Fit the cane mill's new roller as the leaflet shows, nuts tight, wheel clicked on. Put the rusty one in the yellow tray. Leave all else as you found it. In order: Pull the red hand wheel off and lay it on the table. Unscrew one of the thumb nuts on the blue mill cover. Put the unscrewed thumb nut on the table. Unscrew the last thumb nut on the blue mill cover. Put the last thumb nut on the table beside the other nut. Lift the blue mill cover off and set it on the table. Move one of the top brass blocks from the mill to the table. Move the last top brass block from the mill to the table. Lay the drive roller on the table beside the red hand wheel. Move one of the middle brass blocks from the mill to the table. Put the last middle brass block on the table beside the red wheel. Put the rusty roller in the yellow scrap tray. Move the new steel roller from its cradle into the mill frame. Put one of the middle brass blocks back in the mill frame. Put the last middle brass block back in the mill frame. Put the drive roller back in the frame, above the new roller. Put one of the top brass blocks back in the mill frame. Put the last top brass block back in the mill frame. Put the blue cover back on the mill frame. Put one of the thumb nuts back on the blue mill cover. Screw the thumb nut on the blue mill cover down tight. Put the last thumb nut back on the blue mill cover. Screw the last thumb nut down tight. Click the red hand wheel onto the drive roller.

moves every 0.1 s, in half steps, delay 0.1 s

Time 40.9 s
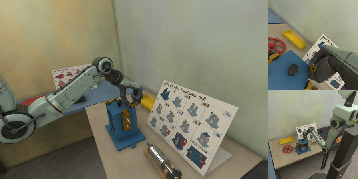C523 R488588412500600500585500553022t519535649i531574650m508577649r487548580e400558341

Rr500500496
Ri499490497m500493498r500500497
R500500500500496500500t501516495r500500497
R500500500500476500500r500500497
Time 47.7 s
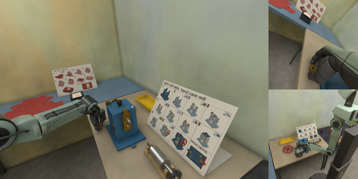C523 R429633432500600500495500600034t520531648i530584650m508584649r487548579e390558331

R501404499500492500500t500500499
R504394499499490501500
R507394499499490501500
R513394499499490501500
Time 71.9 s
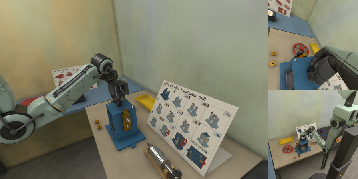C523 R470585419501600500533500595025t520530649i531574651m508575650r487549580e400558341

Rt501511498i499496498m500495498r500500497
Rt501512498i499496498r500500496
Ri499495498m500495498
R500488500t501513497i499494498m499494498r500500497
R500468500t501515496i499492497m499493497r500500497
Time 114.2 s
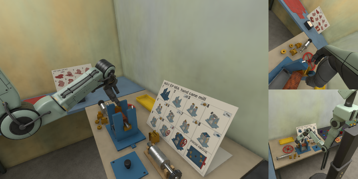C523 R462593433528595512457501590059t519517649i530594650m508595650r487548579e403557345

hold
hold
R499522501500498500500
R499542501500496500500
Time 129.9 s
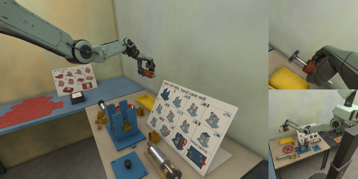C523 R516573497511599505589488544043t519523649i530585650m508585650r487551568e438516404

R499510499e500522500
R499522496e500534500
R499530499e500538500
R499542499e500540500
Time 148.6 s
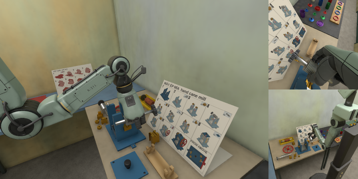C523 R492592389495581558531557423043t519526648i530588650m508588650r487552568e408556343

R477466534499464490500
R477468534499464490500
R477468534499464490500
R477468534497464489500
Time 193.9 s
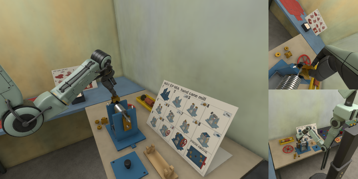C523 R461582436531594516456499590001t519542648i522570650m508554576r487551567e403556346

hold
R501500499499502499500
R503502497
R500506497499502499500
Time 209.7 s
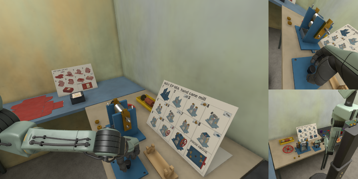C523 R479631359501600500533500594043t520525649i530587650m508587650r487548580e389557335

Rt500505500i500495500m500495500
Rt500504500i500495500m500495500
Rt500504500i500495500
Rt500504500i500495500m500495500
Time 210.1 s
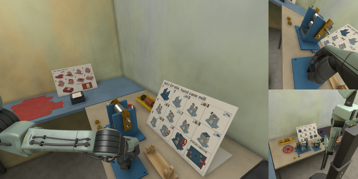C523 R479631359501600500533500594030t520531649i530580650m508580650r487548580e389557335

Rt500499500i500495500m500495500
Ri500495500m500495500
Ri500494500m500495500
Rt500501500i500499500m501500500
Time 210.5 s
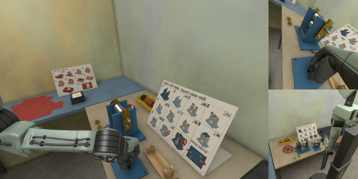C523 R479631359501600500533500594025t520531649i531575650m508575650r487548580e389557335

Rt500510498i500496498m500497498r500500499
Rt501519495i499493497m500494497r500500496
Rt502524493i498489496m499490496
R500494500r500500496
R500472500t502522494m499490496r500500497
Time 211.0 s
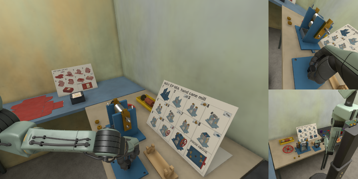C523 R479631359501600500533500594021t520533648i531573650m508574649r487548576e389557335

R501444501i498489497r500500497
R500412503r500501497
R499394504i498488496r500501497
R498390507
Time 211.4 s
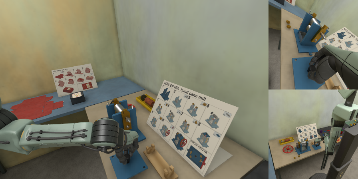C523 R479619360501600500533500594020t520534648i530573650m508574649r487549573e387557335

R500392511r500501497
R500392517
R498394527
R495400541r500501498
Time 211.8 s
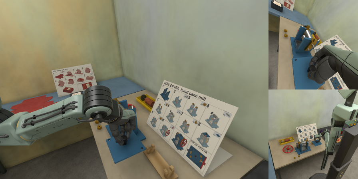C523 R479595362502600500533500594020t520534648i530573650m508574649r487550569e389557335

R494410556
R489438578501498501500
R486464597
R486478606
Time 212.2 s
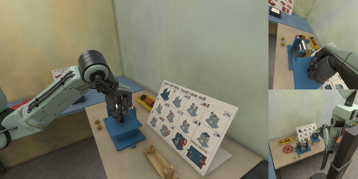C523 R477577374501600500533500594020t520534648i530573650m508574649r486551567e394557335

R486482606
R484484607
R484486607
R486496606
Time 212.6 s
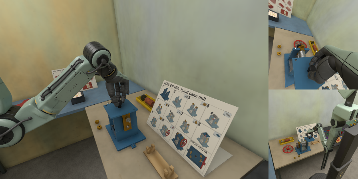C523 R474573397501600499533501595020t520534648i530573650m508574649r487551567e399557338

R487508599
R490526571
R494538537
R498526513
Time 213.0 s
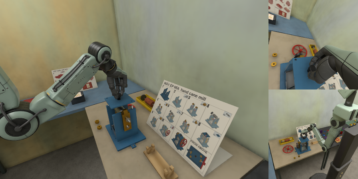C523 R471576418500600499533501595020t520534648i530573650m508574649r487551567e403556343

hold
hold
hold
R499502501501498499500
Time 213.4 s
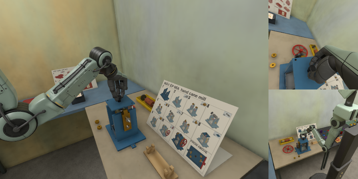C523 R470579419501600500533500595020t520534648i530573650m508574649r487551567e402557342

R497504500503496500500
R499508499
R500512497
R499516499
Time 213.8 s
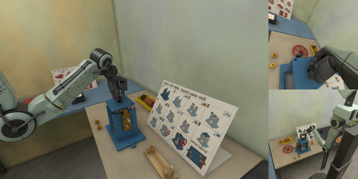C523 R470580420501600501531498595020t520534648i530573650m508574649r487551567e401557342

R500518500
R500518500
R500516500
R499510499
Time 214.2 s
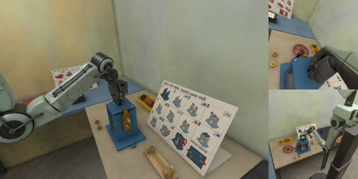C523 R470585419500600501531499595020t520534648i530573650m508574649r487551567e400557341

R499502499
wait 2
R500502500t501511497i499494498m500495498
Rt500501500i500500501m500499500
Rt500499500i500501500m500501500
hold
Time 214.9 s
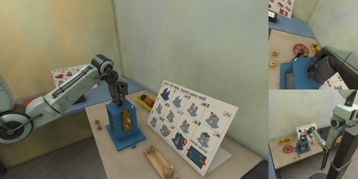C523 R470586419501600502531498595023t519532649i531574651m508575650r487551567e399557340

Rt500499500i500501499m500501500
Rm500501500
Rt500496500i500505500m500506500r500500501
R500496500t500492500i500513500m500511500r500498506
R500478500i500511500
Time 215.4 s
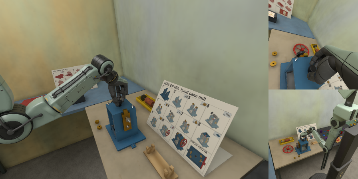C523 R470586419501600501531499595030t519529649i531578650m508579649r487551568e399557340

R500460500t500497500i500506500r500499506
R500470500t500501500r500499507
R500488500
Rr500499504
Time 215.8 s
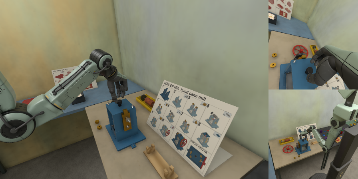C523 R470580419501600502531498595042t519525649i531586650m508587650r487549577e401557341

Rr500500502
R499498501t500501500i500499500m501499500
R490482507t500504500i500498500
R476468515t500501500i500499500
R451484530m500499500
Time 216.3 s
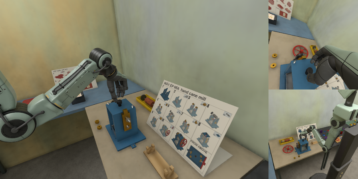C523 R469579420500600501531498595040t519527649i531585650m508586650r487548580e401557342

R429512541
R420532547
R420540547
R422544546
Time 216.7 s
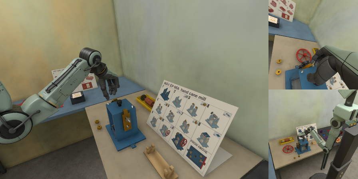C523 R456580428501600501531499595039t519527649i531585650m508585650r487548580e397557340

R423546544
R424544546
R424546546
R427554543
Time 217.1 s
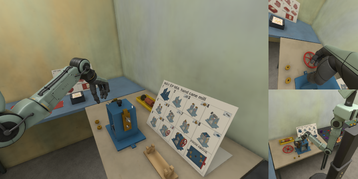C523 R439589438501600501531499595039t519527649i531585650m508585650r487548580e393557336

R436566537499500501500
R453580529
R467590521
R477594514
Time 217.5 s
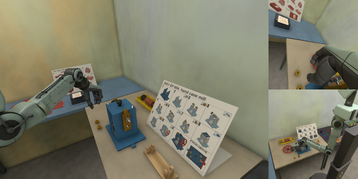C523 R425603447501600499531501595039t519527649i531585650m508585650r487548580e392557336

R486592508
R494578503
R499556501
R500528500
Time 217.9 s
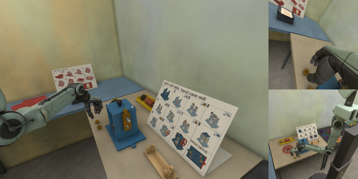C523 R421623449500600499531501595039t519527649i531585650m508585650r487548580e392557337

R501508499
hold
hold
R501520501
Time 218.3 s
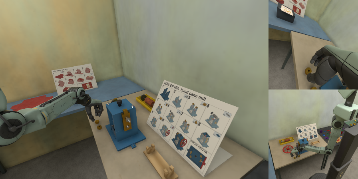C523 R421626449500600500531500595039t519527649i531585650m508585650r487548580e392557337

R503538500
R503540500
R501534501
R500520500
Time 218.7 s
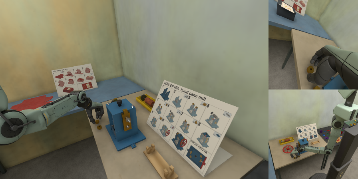C523 R421633449500600500531500595039t519527649i531585650m508585650r487548580e393557338

hold
hold
Rt500502500i500498500m500499500
Rt500505500i500495500m500496500
Rm500496500
